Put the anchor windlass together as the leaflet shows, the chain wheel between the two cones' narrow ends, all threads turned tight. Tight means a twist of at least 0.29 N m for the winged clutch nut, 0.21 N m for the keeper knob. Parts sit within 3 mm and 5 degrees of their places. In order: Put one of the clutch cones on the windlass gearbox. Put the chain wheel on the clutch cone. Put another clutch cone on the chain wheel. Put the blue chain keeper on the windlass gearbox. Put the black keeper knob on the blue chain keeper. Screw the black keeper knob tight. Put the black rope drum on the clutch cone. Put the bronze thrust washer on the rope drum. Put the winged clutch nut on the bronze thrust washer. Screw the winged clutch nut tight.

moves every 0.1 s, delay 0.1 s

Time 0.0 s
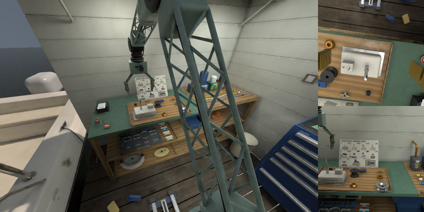C533 R464597444500600500406500467176e509474342

hold
B505500500
B517500500
B532500500
B544500500
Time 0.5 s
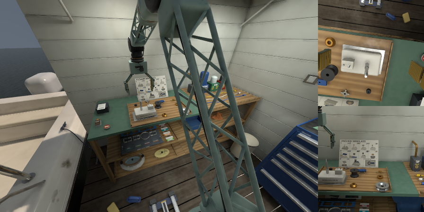C533 R464596444500600501406500467176e509474340

B549500500
B547500500
B540500500
B527500500
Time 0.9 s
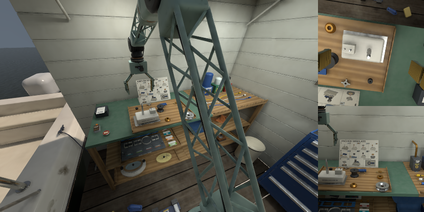C533 R464597444500600500406500467176e510474339

B511500500
hold
hold
hold
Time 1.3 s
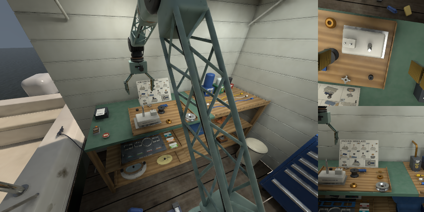C533 R464596444500600500406500467176e508474343

hold
hold
R509507501500496500460
R520515502500492500460
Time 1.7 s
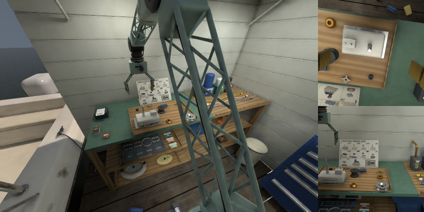C533 R464597444500600500406500466176e509474342

R531523503500491500460
R537527503500491500460
R541530504500491500460
R542530505500491500460
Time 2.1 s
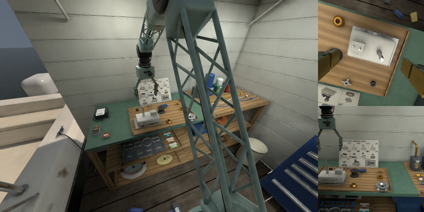C533 R478607446500600500412500453139e514474344

R542530504500492500460
R542531504501492499461
R542531504501491499500
R541531504501491499500
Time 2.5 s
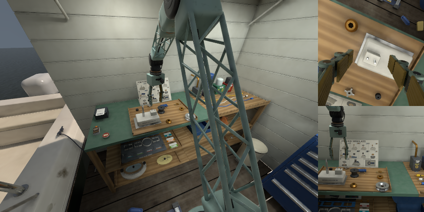C533 R497621448499600500419499442081e522476349

R541531504500491499500
R538530504500491499500
R531527503501491499500
R523525502501491498500
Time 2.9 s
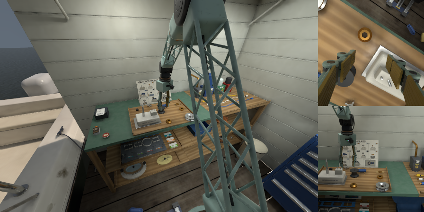C533 R514635449499600499428498431079e529479356

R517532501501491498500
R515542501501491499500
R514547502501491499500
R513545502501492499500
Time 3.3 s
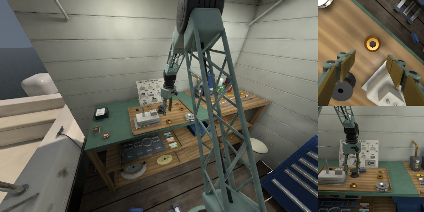C533 R522651450499600499438499421079e533485363

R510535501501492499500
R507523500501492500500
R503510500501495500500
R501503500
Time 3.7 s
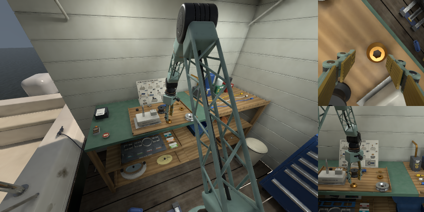C533 R526664450500600500448499414079e534493371

hold
hold
R504498504
R509495509
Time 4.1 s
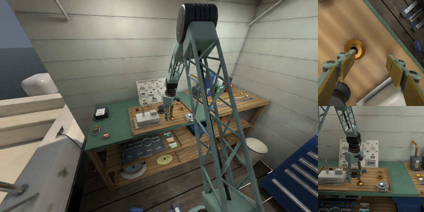C533 R526664451500600500449500414079e534493371

R514494515
R516495517
R514497515
R510497510
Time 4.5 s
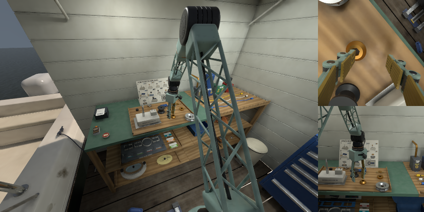C533 R532662457500600500449500414079e538494373

R505498505
hold
R500500500
hold
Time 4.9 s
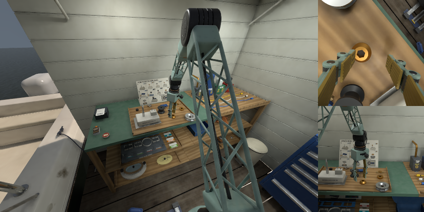C533 R534662459500600500449500414079e539495374

R501500501
R504500507
R508500512
R509500513
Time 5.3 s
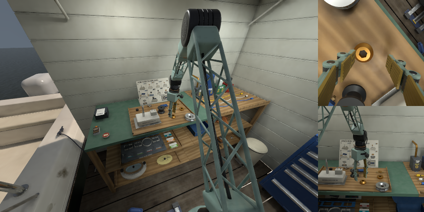C533 R535661461500600500449500414079e540496374

R507500511
R504501507
hold
hold
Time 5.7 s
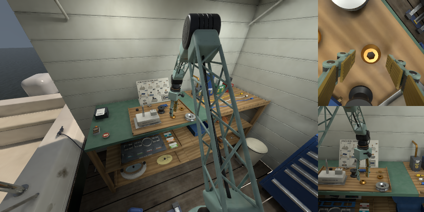C533 R538662465500600500449500414079e542498377

R500499499
hold
hold
R500508500
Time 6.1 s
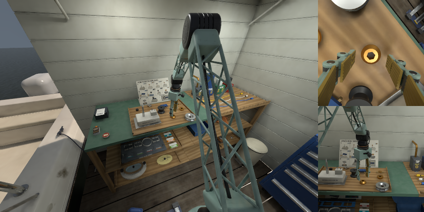C533 R538661465500600500449500414079e542498377

R500515500
R500519501
R500516501
R500514500
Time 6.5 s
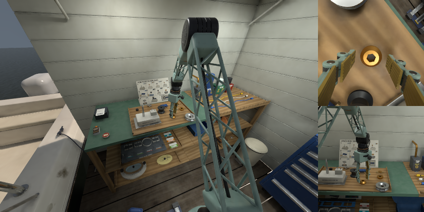C533 R538667465500600500449500414079e541501379

R500511499
R499505500
hold
R500500500
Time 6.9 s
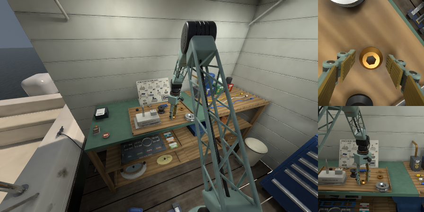C533 R537671465500600500449500414079e541503381

R501500500500500500466
hold
hold
hold
hold
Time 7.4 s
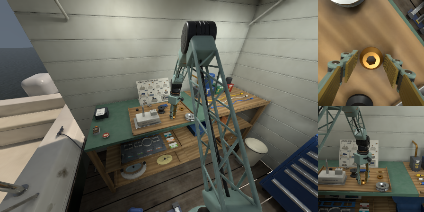C533 R538671465500600500449500414059e541503381

hold
hold
hold
R497489499500499500500
R492477498500497500500
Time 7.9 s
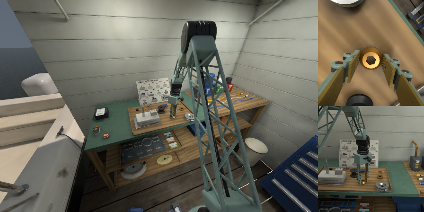C533 R538671464500600500449500414056e541503381

R481465495500495500500
R471460493500493500500
R466459491499492499500
R464460491499492500500
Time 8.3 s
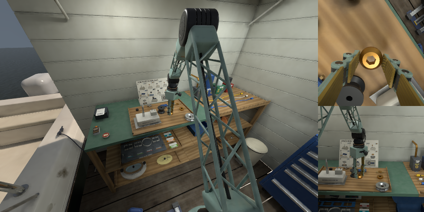C533 R528656462500600501456501410056e537495374

R463462492499492501500
R463461491499492501500
R462463491499492501500
R461465492499492501500
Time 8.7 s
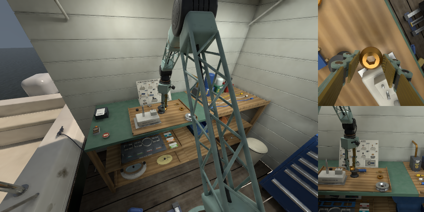C533 R512639458501600501467501405056e529487364

R459467491499492501500
R457468490500492501500
R457469490500492500500
R458470490499492500500
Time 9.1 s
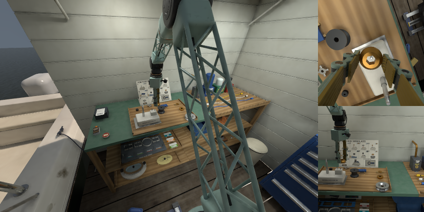C533 R494625454501600501479501402056e521481356

R462478491499492501500
R465486492499492502500
R464492492500492502500
R461494491500492501500
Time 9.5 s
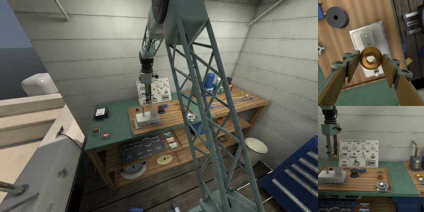C533 R477616450500600500492500400056e513479351

R466496492500492500500
R476498494500492500500
R488499497
hold
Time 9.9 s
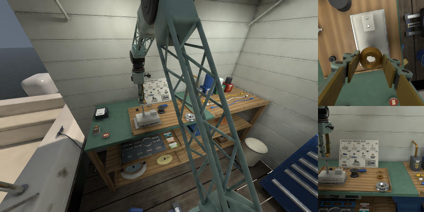C533 R464615447501600501503501400056e506479349

hold
R501499500
hold
hold
R502508498500501500500
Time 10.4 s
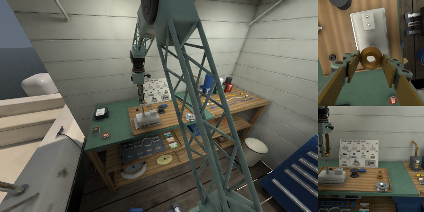C533 R464615447500600500503500400056e506479349

R503517496
R502519497500501500500
R501516498
R500519500
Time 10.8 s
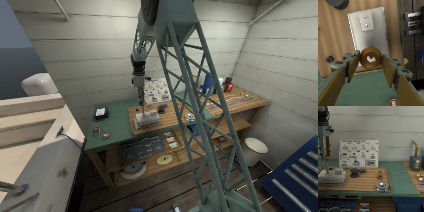C533 R465621446500600500502500400056e506480350

R500526500
R500531500
R500533500
R500528500
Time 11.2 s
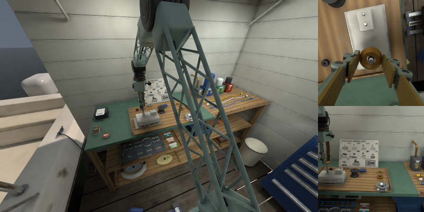C533 R465632446501600500502500400056e504484354

R500521499
R500517499
R500518500
R500521500
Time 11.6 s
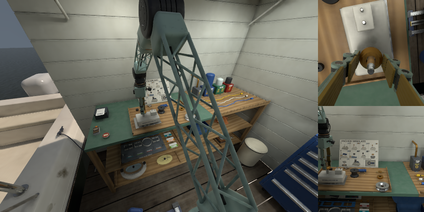C533 R464643446500600500502500400056e502488358

R500524500
R500519500
R500511500
hold
